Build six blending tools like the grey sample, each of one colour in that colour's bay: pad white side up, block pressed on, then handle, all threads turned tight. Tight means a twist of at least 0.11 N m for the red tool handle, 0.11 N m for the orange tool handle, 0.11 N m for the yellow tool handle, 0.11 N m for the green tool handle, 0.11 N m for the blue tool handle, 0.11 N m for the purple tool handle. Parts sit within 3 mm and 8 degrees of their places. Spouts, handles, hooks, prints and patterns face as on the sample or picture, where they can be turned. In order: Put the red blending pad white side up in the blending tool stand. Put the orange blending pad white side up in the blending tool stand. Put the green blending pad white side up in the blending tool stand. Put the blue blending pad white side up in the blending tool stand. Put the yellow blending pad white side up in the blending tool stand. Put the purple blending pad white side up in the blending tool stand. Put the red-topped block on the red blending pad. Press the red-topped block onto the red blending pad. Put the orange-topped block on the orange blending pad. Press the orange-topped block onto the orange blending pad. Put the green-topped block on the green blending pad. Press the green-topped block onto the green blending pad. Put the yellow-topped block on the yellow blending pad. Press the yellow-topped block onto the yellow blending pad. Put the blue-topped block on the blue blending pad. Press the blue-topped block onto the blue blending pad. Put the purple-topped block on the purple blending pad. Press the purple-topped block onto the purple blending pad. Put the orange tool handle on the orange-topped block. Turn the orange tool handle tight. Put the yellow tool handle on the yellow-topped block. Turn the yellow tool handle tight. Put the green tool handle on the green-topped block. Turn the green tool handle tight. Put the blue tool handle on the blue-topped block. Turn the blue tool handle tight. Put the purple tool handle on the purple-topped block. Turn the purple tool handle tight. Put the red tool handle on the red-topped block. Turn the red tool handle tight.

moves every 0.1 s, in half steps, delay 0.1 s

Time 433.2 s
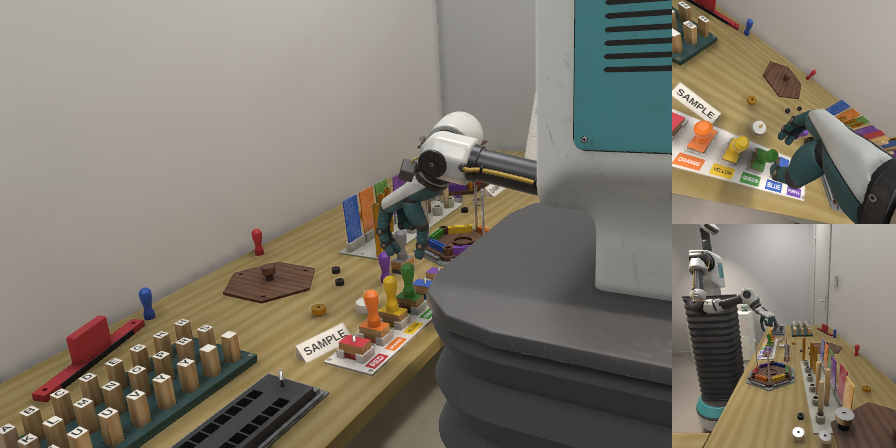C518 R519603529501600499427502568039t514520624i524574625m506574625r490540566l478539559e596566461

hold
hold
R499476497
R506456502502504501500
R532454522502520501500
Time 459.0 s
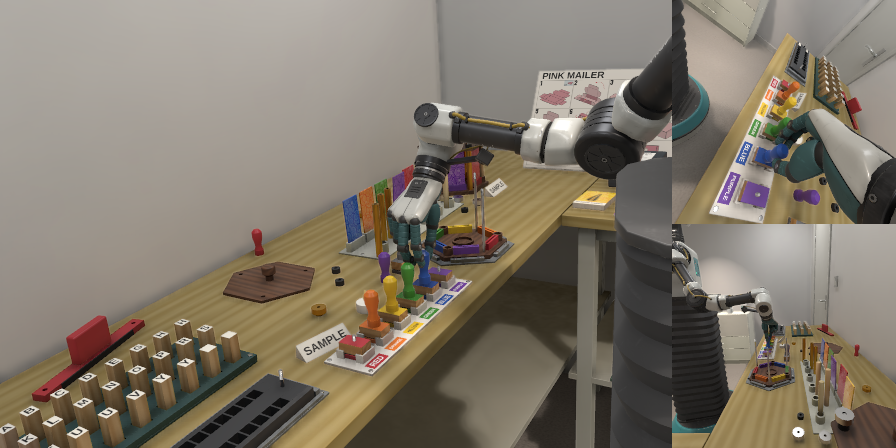C518 R527612541501600500429500429018t514529625i524562626m506562625r490540566l479539559e602559508

R503502497500580500500t502510498i499494498m500497499r500500499
R503504497500582500500t503522494i498491497m500495497r500500497l500500498
R501502496502584501500t504530489i497487495m499491494
R501502496502584501500t504527490i497486495m499489495r500500497l501500497
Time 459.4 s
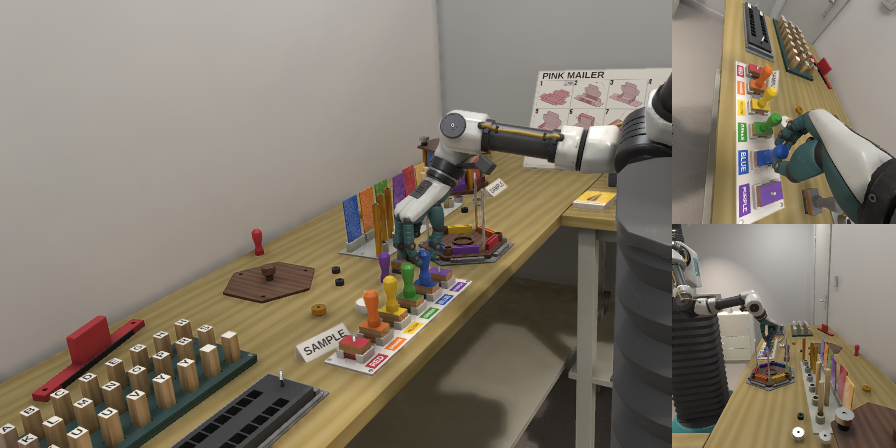C518 R527612542501600500403501478015t514530625i524561626m506561625r490540564l479539558e616565503

R499504496500582500500i497484494m499488494r500500497
R499504497500582500500m500488495r500500497l501501498
R499506497500584500500r500500497l500500498
R499506497501584498500
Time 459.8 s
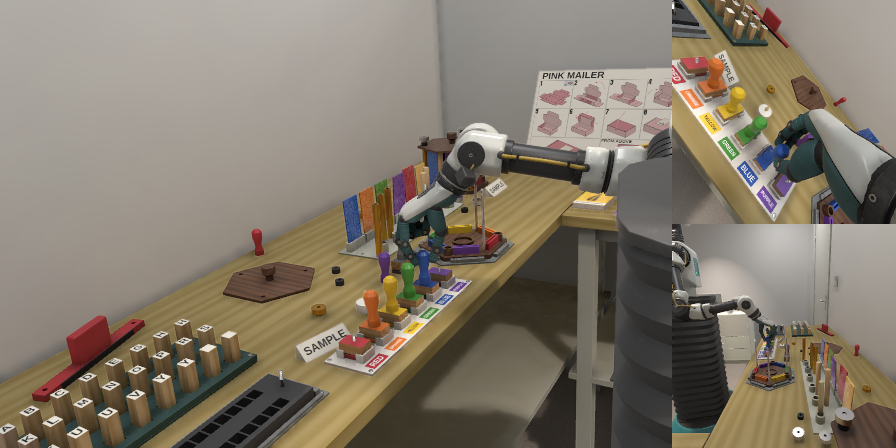C518 R527612541500600499407500536014t513531624i525560626m506560625r490540561l479540555e618572491

R499506497501582498500t506527490i497486495r500501497l500500498
R499506497501582498500
R499506497501584498500t507527490r500501498l500501498
R499506497501584498500
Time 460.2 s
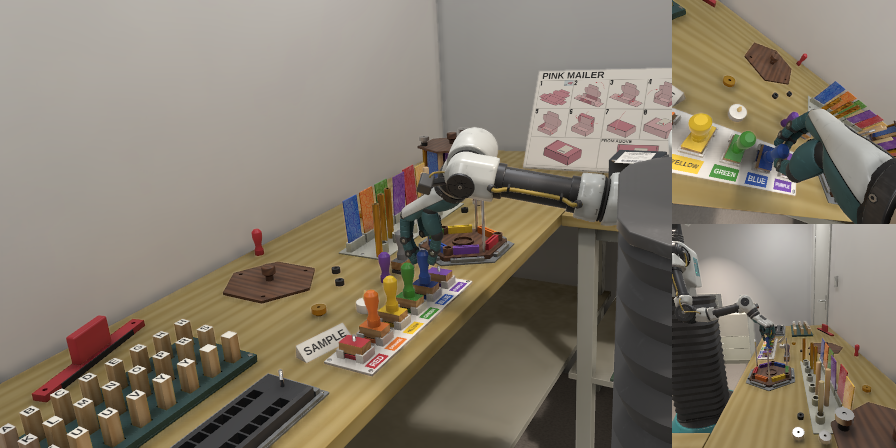C518 R527612542499600499443500582014t512531624i525560626m507560625r490541558l479540553e608576479

R499506497501584498500i496486495r500501498l500501498
R499506497499584497500
R499506497499582497500
R499506497499582497500t508527490r499502499l500501500
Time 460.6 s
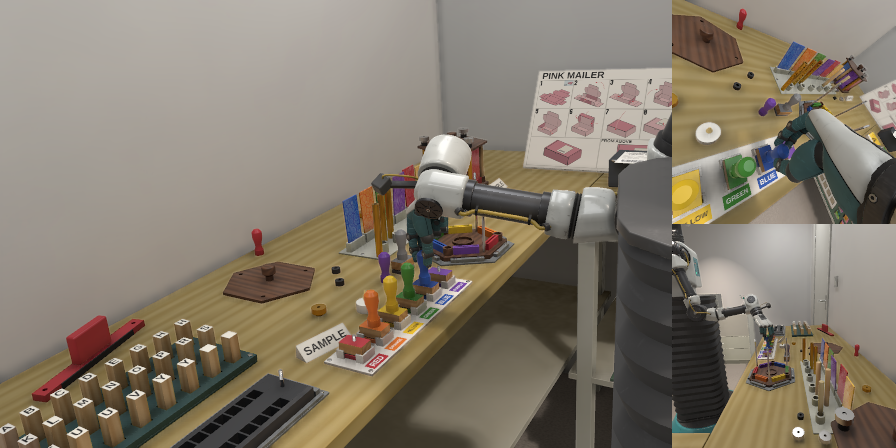C518 R527612542499600499499501600014t513531624i524560626m507560625r490542556l478541551e594575474

R499506497499584497500
R497506497499584497500
R497504497499582497500
R499504497499582497500
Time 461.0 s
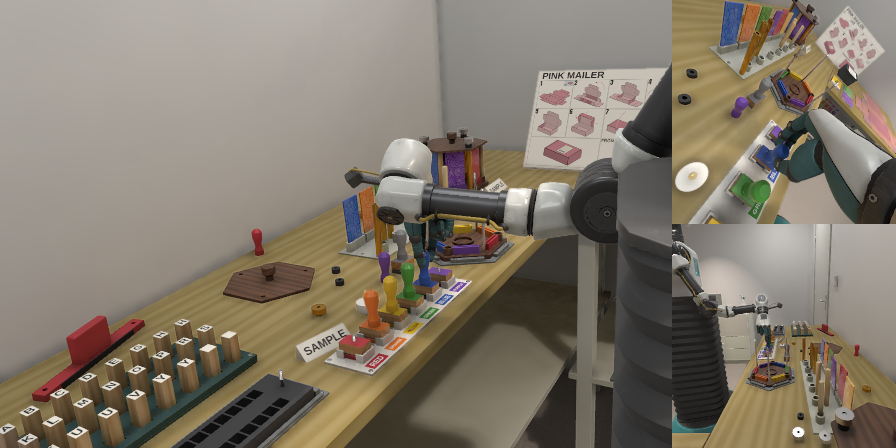C518 R527612542499600500556501583014t513531624i524560626m506560625r490543556l478542551e579568476

R499504496499582497500
R499504496499582497500
R499504497498582499500
R499502497498584499500
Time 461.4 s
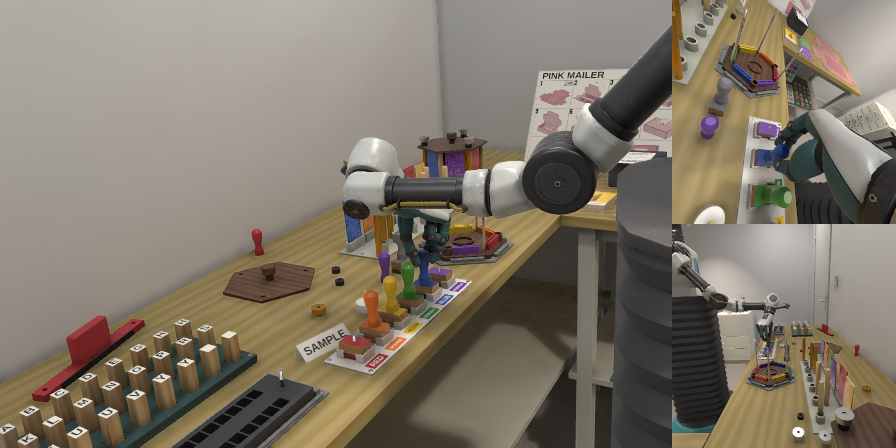C518 R527612541499600500592500538014t513531624i524560626m506560625r490543556l478542551e565556483

R499502497498576499500
R499502496498548499500
hold
R501502496
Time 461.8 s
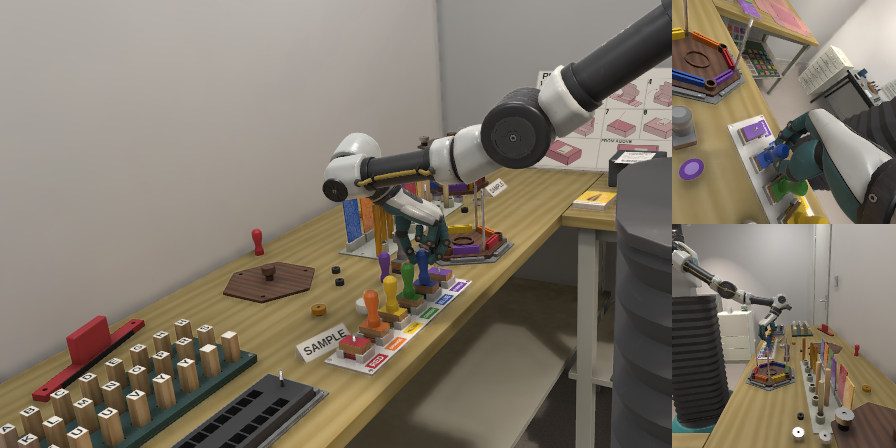C518 R527612542500600500600500497014t513531624i524560626m506560625r490543556l478542551e558546489

R501502496500500500500
hold
hold
R501498496t506519494i498489497m499492497
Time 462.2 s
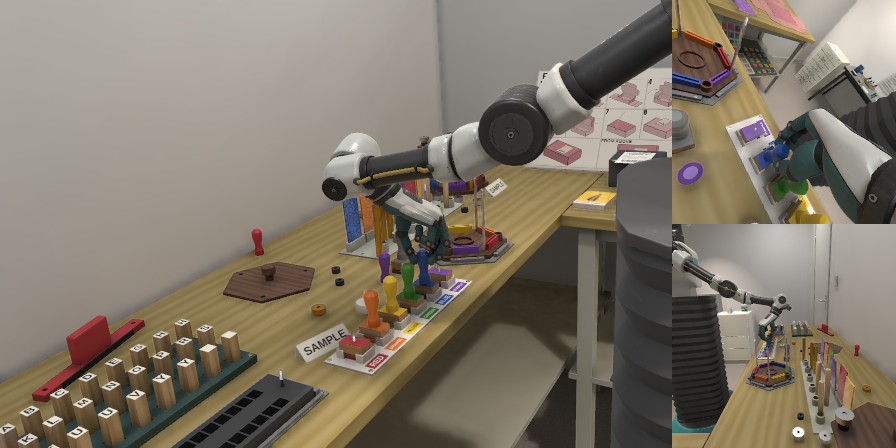C518 R527612541500600501600500495014t514531624i524560626m506560625r490543556l478542551e558545489

R501496498500496500500t502506499i499497499m500497499
R501496498500466500500t500499500i500501500m500501500
R499496496500432500500t499497500i500503500m500504500
R503498492498408499500t499495499i500506499m500506500
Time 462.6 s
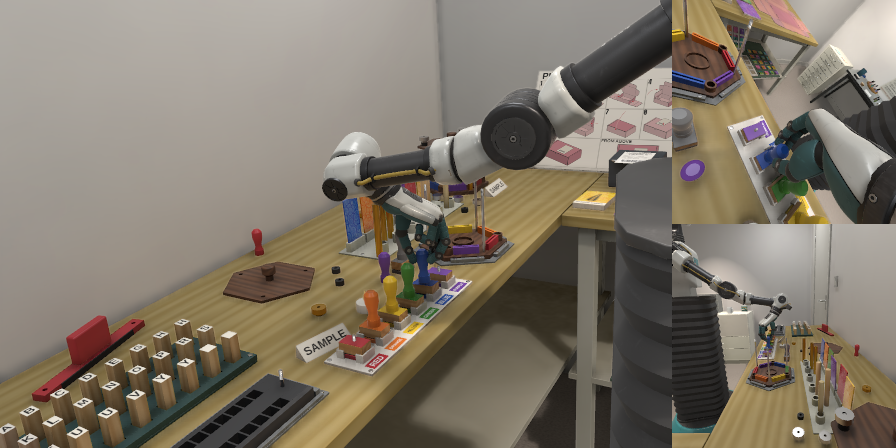C518 R527612542500600501599500511018t514529625i525562626m506561625r490543556l478542551e563553485

R502498494500396500500t500492499i500510499m500511500r500499502l500500503
R501496496500390500500t501495500i499508499m500508500r500498506l501498505
R501496496500388500500t501498500i499503500m500504500r500498504l501497504
R501496496500388500500r500498506l501498504
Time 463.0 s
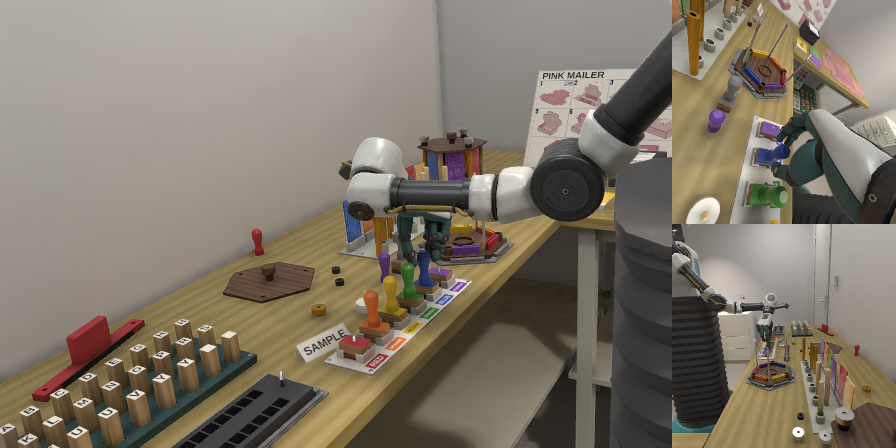C518 R527612542499600499572501569033t514522624i524571625m506571625r490542558l478541554e575566478

R501496496502388501500m500499500r500499505l500500503
R501496498502388501500
R503496499502388501500l500500502
R501496498500388500500r500500501
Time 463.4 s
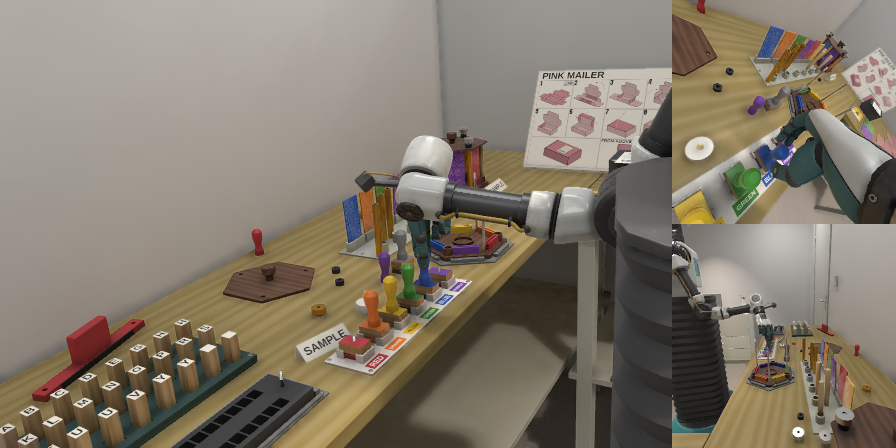C518 R527612541500600500490500599033t515523624i524570625m506571625r490540565l478540558e600576475

R501496498500388500500r500500501
R499496497499390502500
R499498497497390501500
R499498497497394501500l501500500
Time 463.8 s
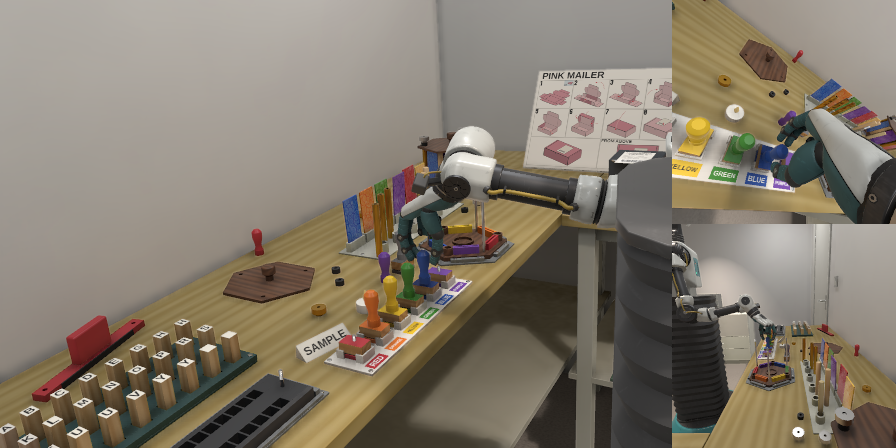C518 R527612541500600501421500561033t515523624i524570625m506571625r490540566l478539559e616573488

R501496498498398499500
R500496500498400499500
R498496499497402501500
R498496499497402501500
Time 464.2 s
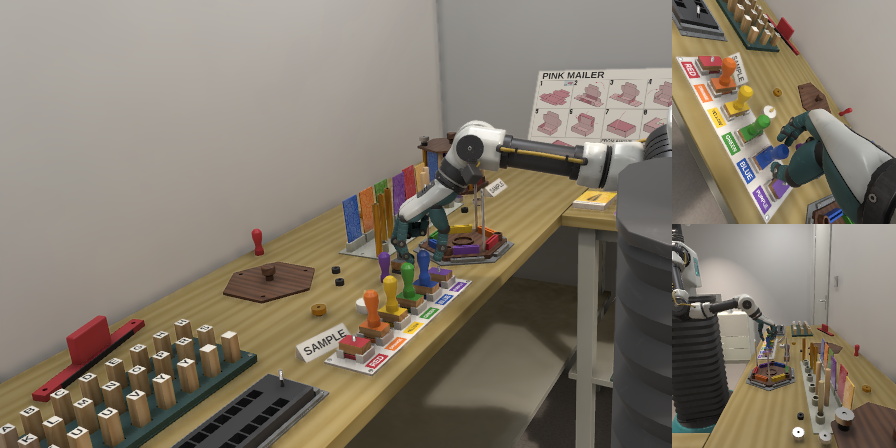C518 R527612541501600501400501501033t515523624i524570625m506571625r490540566l479539559e618567500

R501496498498402499500
R500494500498400499500
R499494497496422499500
R499492496496462499500
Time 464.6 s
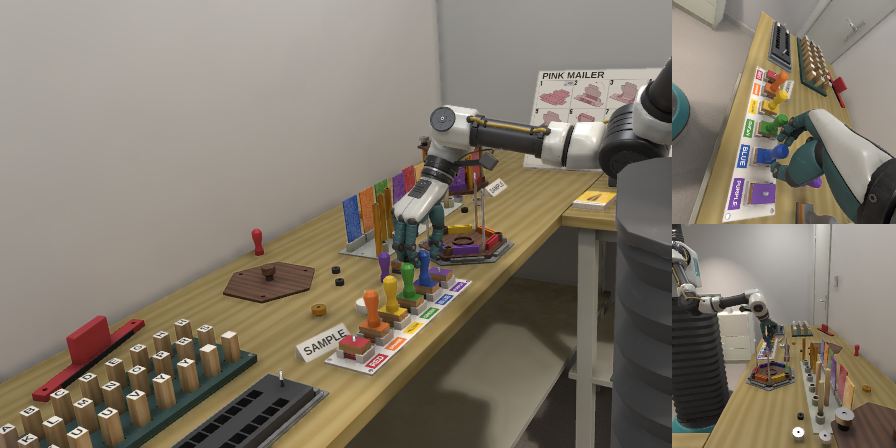C518 R527612542500600501429501430033t515523624i524570625m506570625r490540566l479539559e599558508

R502494494498490499500
hold
R503496499
hold
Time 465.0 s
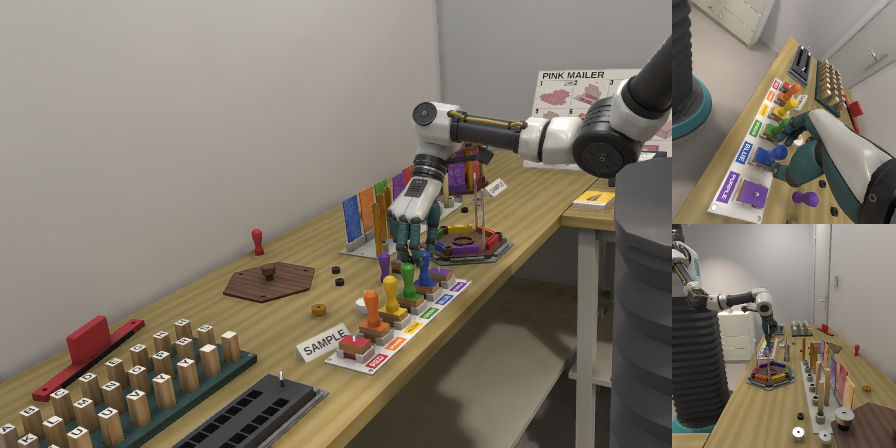C518 R527611541500600500436500423033t515523624i524570625m506570625r490540566l479539559e598558508

Ri500499500
R499496497500502500500t500504500i500495500m500496500
R501496496500504500500i500495500
R501496496500504500500t500504500i500495500m500496500
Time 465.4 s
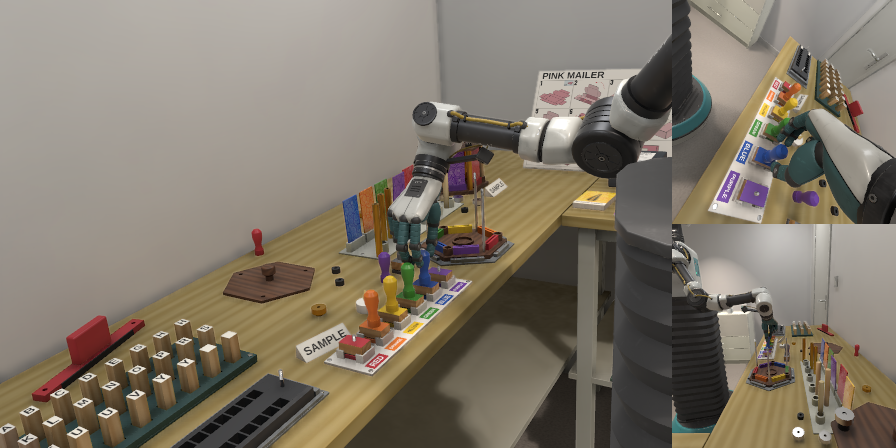C518 R527611541500600500435500424028t515525624i524568626m506569625r490540566l479539559e598558508

R503496499500504500500t500504500i500495500m500496500
R501496498500524500500i500495500m500496500
R501498498503554499500t500503500i500494500m500496500
R503498497503576499500t500499500i500499499m500496500
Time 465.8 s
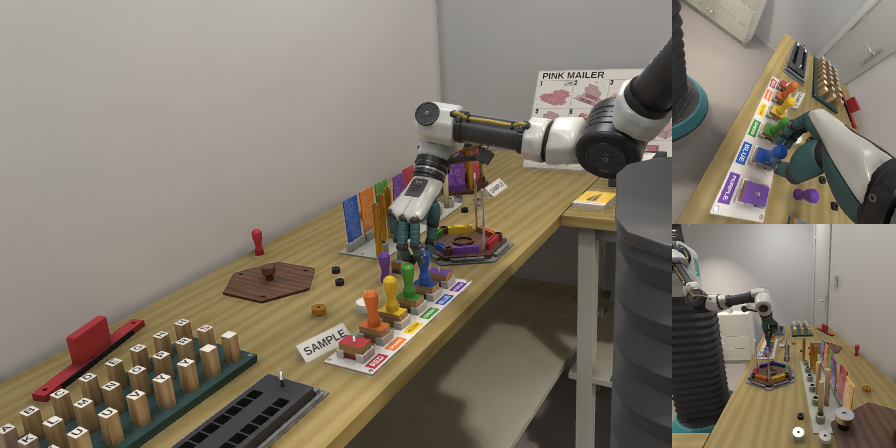C518 R527611542501600500426500433019t515528624i524562626m506563625r490540566l479539559e604560508

R503500497500582500500i500500499m500496500
R501502496499582502500m500496500
R499504496499582502500t502507499i499496500m500498499
R499504496500582500500t503518495i499492498m500495497r500500497l500500498
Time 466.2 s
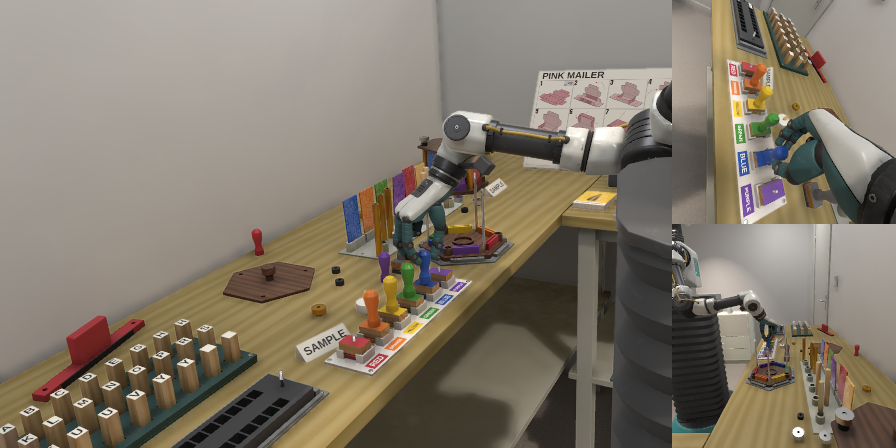C518 R527612541500600500401500485019t514527624i524562625m506560625r490540566l479539559e617565502

R501504498501582498500t503526491i498488496m499491495
R501504498503582499500t503525491i498488495m499489495r500500497l501500497
R501504498503582499500i498488496r500500497
R501504498501582498500l501501498
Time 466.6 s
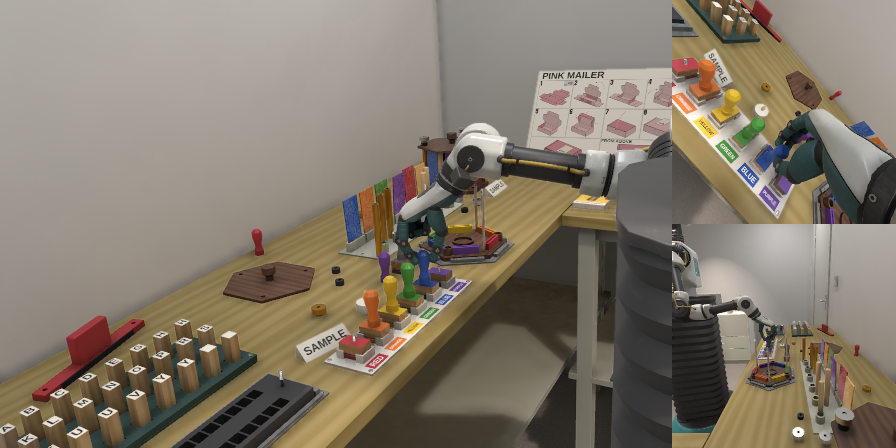C518 R527612541500600500410500543014t513530624i524560625m505560624r490540563l479539557e617573490

R501506498501584498500r500500497l500500498
R501506498501582498500m500489495l500500498
R501506498501584498500r500501497l500500498
R501508498499584497500
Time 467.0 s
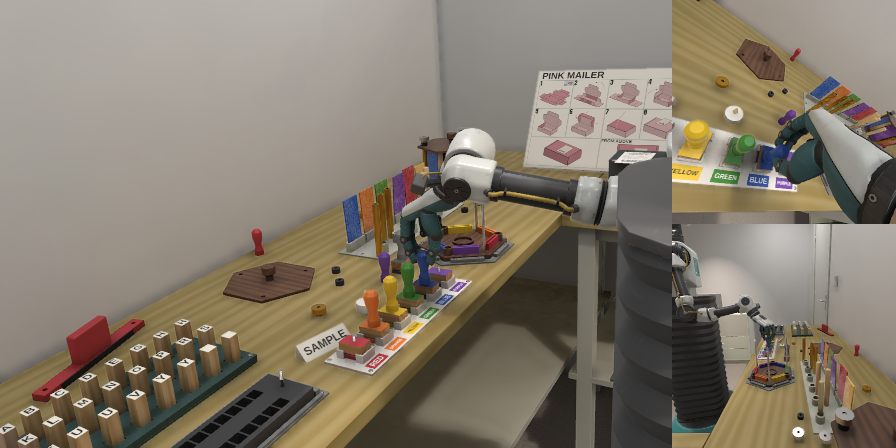C518 R527612541499600500449500586014t513531624i524560625m506560624r490540560l479540554e606576478

R499508497499584497500r500501498l500501498
R499508496499582496500
R499506496499584496500t505524492r500501498l500501498
R499506496499582497500
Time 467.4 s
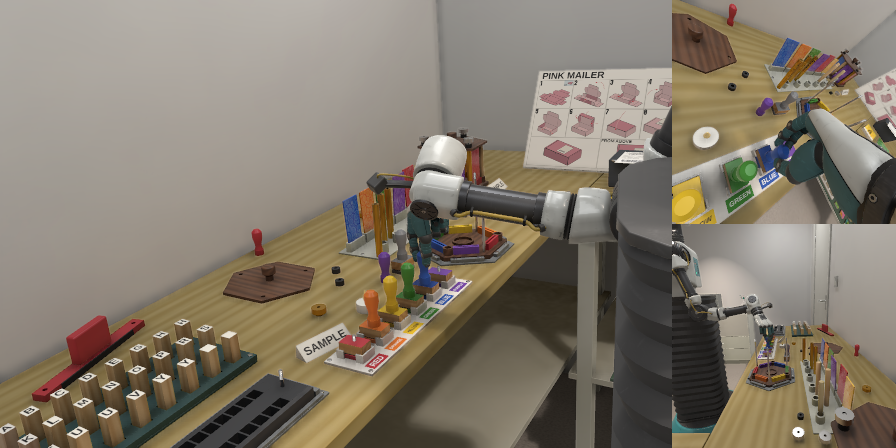C518 R527612541499600500506500600014t513531624i524559625m506560624r490541558l478541552e591574473

R499506496499582497500
R499506496499582497500m500489496r499502499l500501500
R499506496499584497500
R499506496496584499500t506524492i497488496
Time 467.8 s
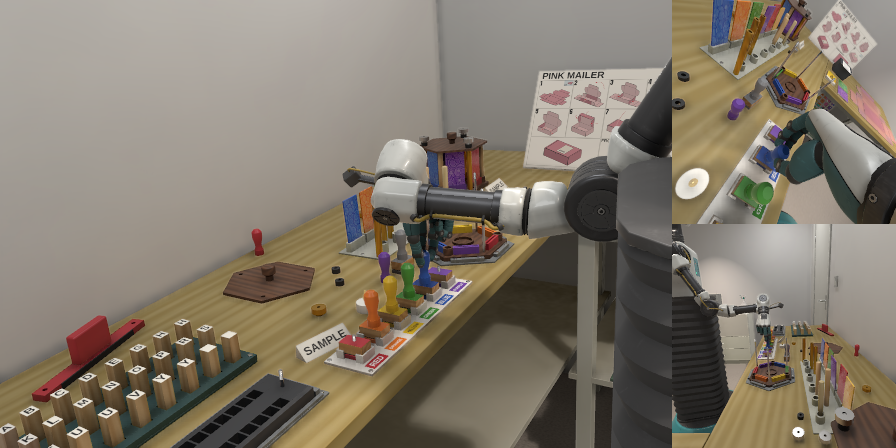C518 R527612542499600501561500579014t513530624i524559625m506561625r490543556l478542551e577567476

R499504496496582499500
R499504497496582499500
R499504497499584497500
R499504496498584499500
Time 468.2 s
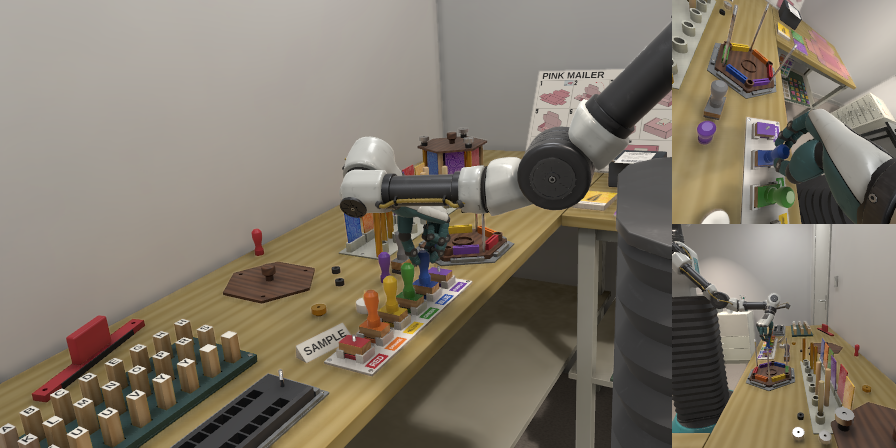C518 R527612542499600501592501538014t513531624i524559625m506561625r490543556l478542551e567558482

R500502494498562499500
R499502496496530499500
Rt507523492i497487495m499488495
hold
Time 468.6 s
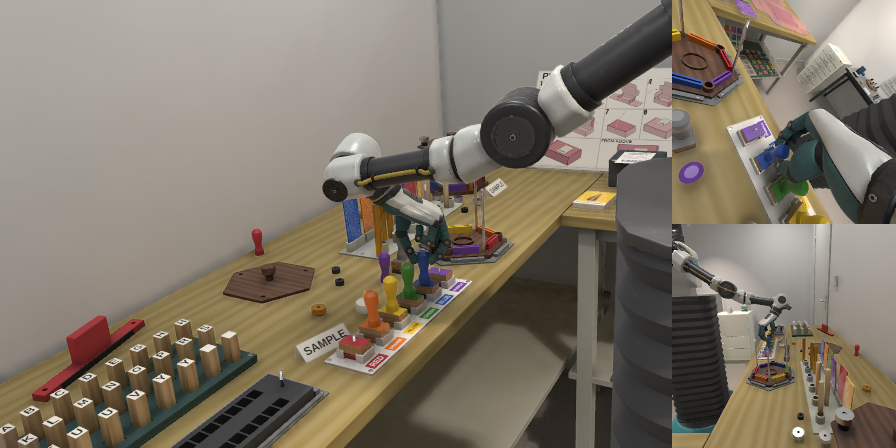C518 R527612542500600501600500496014t513531624i524560625m506561625r490543556l478542551e558545489

Rt506522492i498487495m499489495
R500500494499500502500t503511497i499494498m500495498
R499496496499502502500t499500500i501500500m501501500
R499494496498480499500t499498500i500502500m501503500
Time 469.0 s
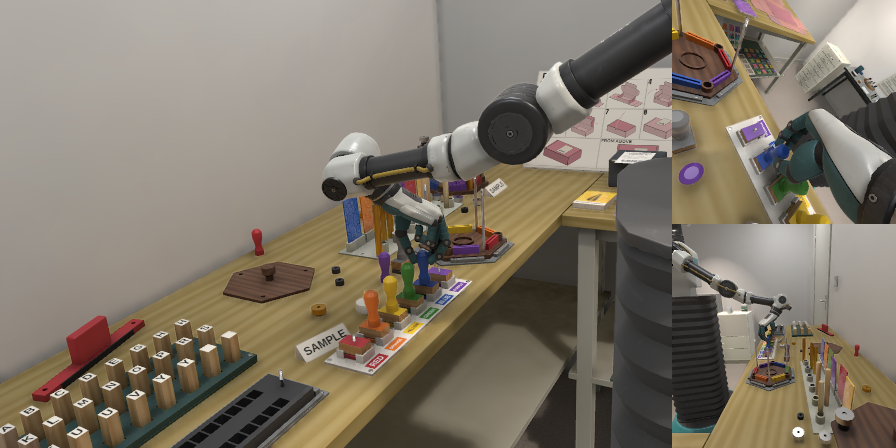C518 R527612542500600501600500495015t514530624i524560626m505561625r490543556l478542551e559546489

R499494496498442499500t499496500i500504500m500504500
R503498492498412499500t500493500i500510500m500508501r500498502l500499502
R503496492500398500500t501493500i499509500m500508501r500499504l500499503
R502494494500390500500t502497500i500505500m500505500r500498507l501498505
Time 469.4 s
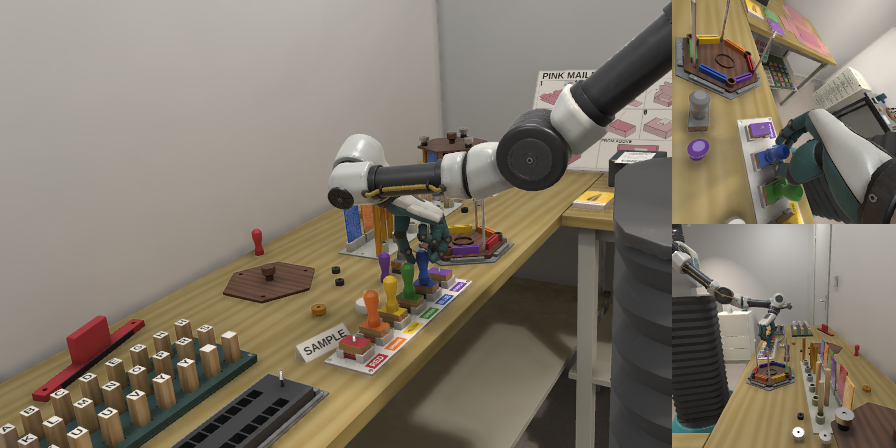C518 R527612542499600500592501539028t513524624i524568626m506568625r490542557l478542552e569561481

R501496496500388500500m500501500l501499503
R503496499500386500500r500500504
R501496498500388500500r500500502l500500502
R501496498502388501500r500500502
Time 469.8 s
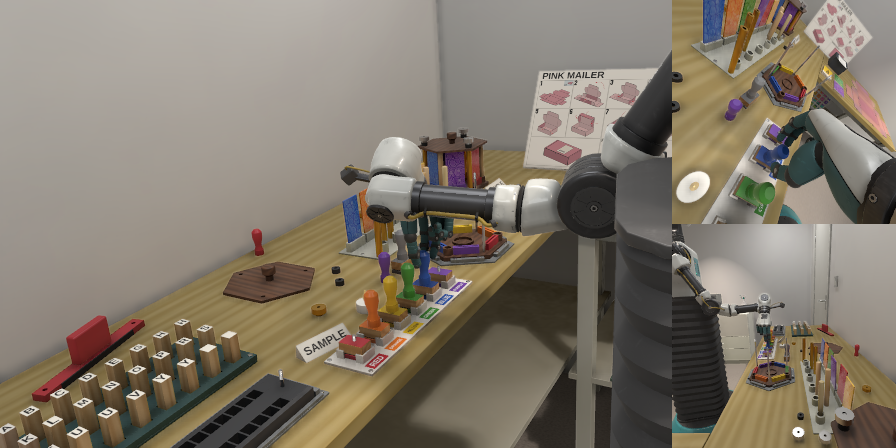C518 R527612541499600499545501589033t515523624i524570626m506570625r490541563l478540556e583571475

R501496498502388501500
R501498496500386500500r500500502l501500501
R501496498500388500500r500499501l501500501
R501496498499388502500
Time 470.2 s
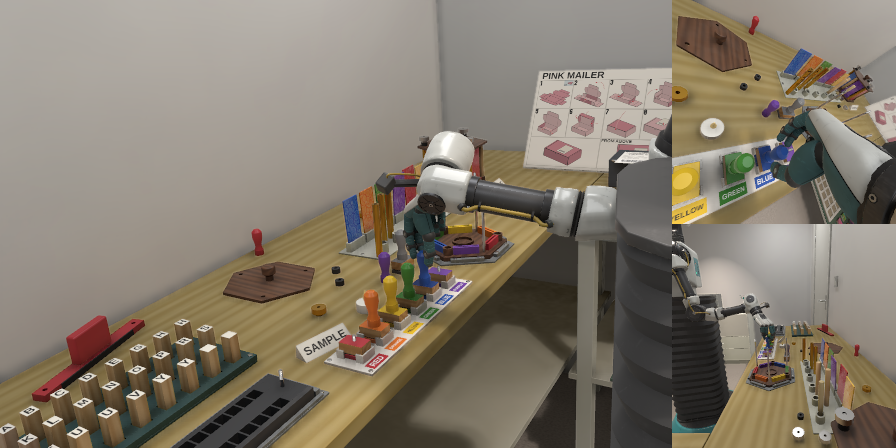C518 R527612541501600500456501590032t515523624i524570626m506570625r490541565l478540558e608576479

R499496497497392501500l500499501
R499498497497394501500
R499496497497398501500
R501498498497400501500
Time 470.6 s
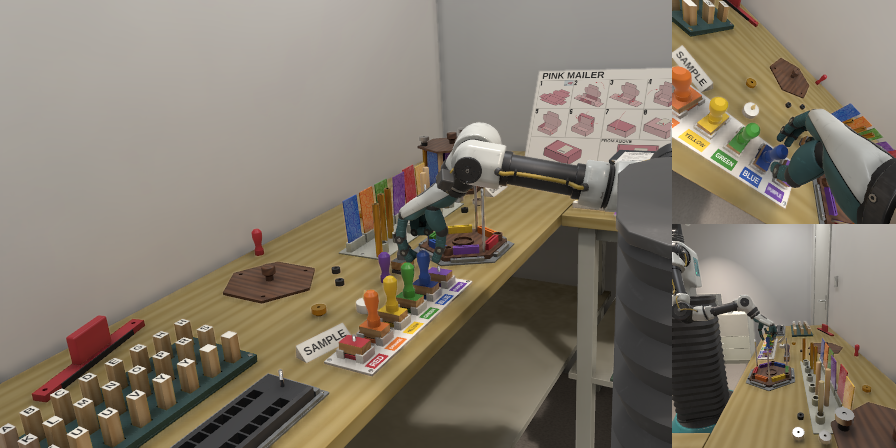C518 R527611541501600500409500541032t515523624i524570626m506570625r490540566l478539559e617572491

R498496499498402499500
R498496499498404499500
R498494499497402501500
R500494500497398501500
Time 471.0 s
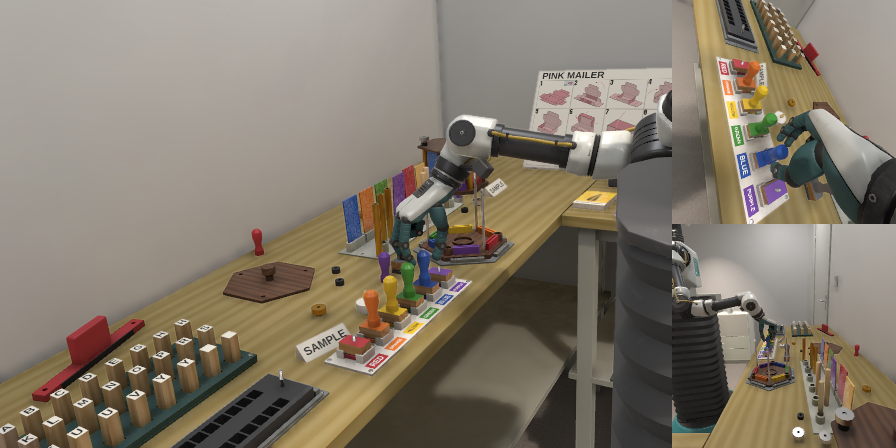C518 R527612541501600501404501472032t515523624i524570626m506570625r490540566l478539559e614564504

R499494497498414499500
R499494496498450499500
hold
hold
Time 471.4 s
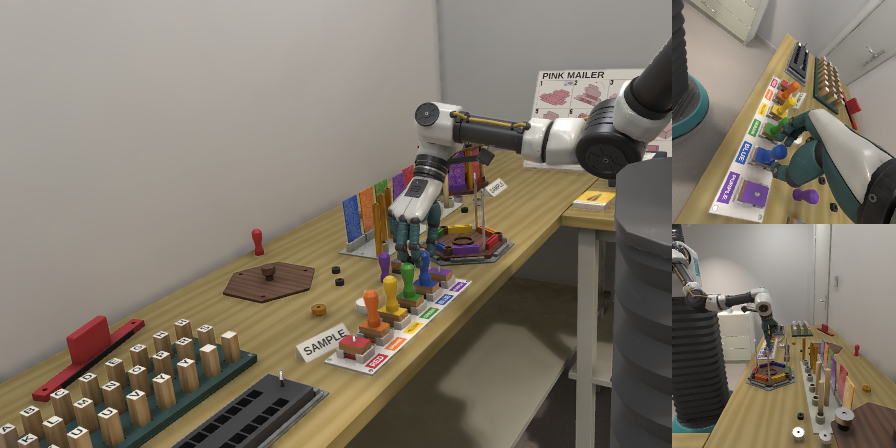C518 R527612541500600500435500424032t515523624i524570626m506570625r490540566l478539559e598558508

hold
R501496498
Rt500503501i500495500m500496500
Rt500504501i500494500m500495500
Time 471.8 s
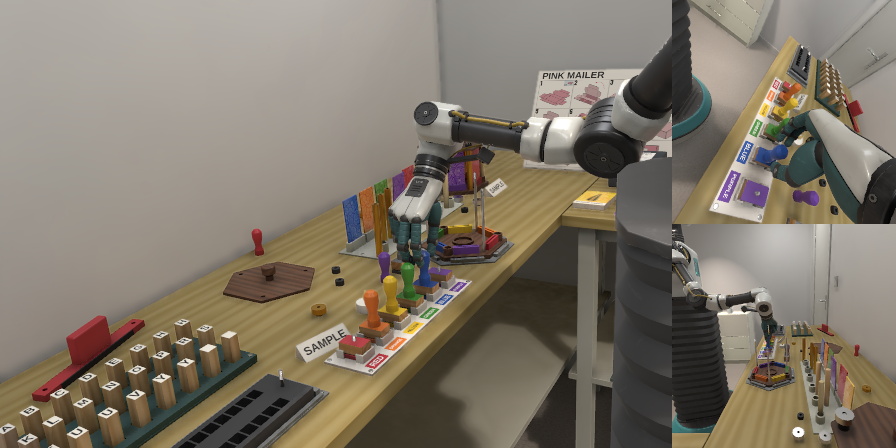C518 R527611541500600500435500424032t515523624i524570626m506570625r490540566l478539559e598558508

R501496498500502500500t500505500i500494500m500495500
R501496496500504500500t500506500i500494500m500495500
R501496496500508500500t500506500i500494500m500495500
R503498499500530500500t500505500i500494500m500495500
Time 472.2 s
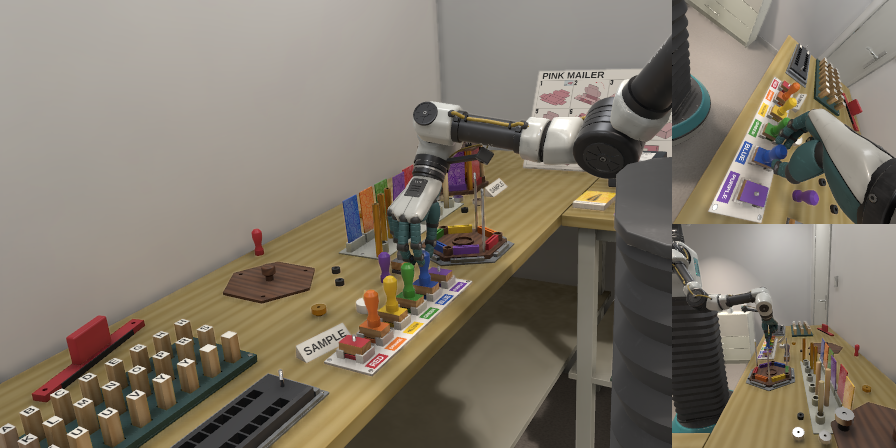C518 R527611541500600500434500425021t515528625i524563626m506564626r490540566l478539559e598558508

R503498499500560500500t500500499i499499500m500494500
R503500497500576500500t501503499i499497499m500499499
R501502496500580500500t502514496i498492497m500496497r500501499l501500499
R501502496500584500500t503524493i498488496m500492496r500500497l501500497
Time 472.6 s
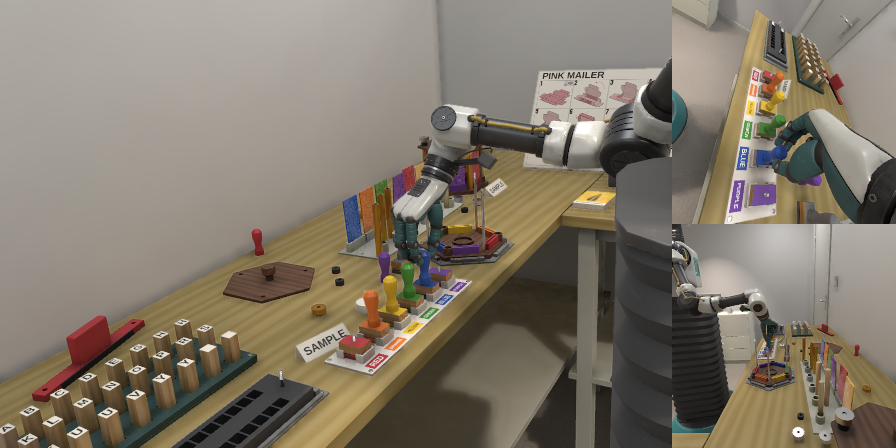C518 R527611541501600500409500459017t514528625i524561626m506560626r490540566l478539559e613563506

R501502496502584501500t504529490i498485495m499488495
R501504496502584501500r500500497
R499504497500582500500r500500497l501501498
R499506497500584500500t506527490l501501498
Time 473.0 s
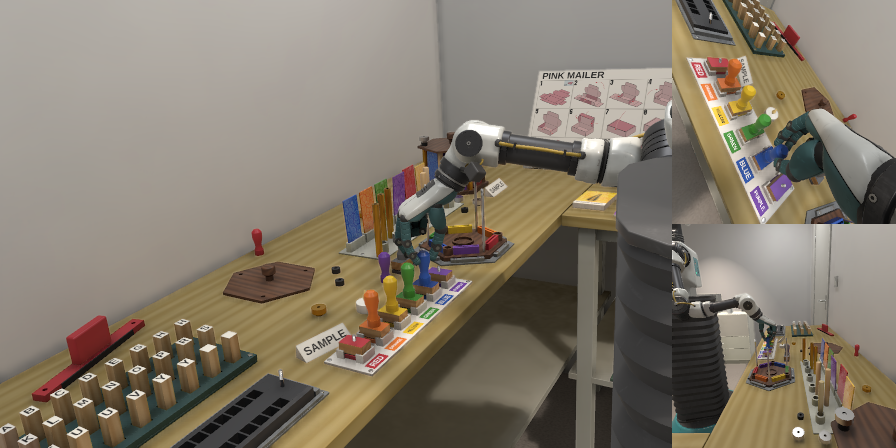C518 R527612541500600500401500510013t512531624i525560626m505560625r490540563l479539556e619567499

R499506497501584498500t507527490r500500497l500501498
R499506497501584498500
R499506497501582498500t508527490r500501497l500500498
R499506497501582498500
